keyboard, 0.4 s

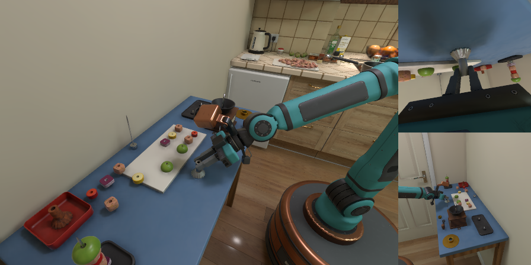R 12 426 414, -81 56 -17, 21 0 -98, 19. Camera 475, 2 59 81, 100 -3 0

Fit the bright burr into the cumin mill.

> r31 w1 e1 x19
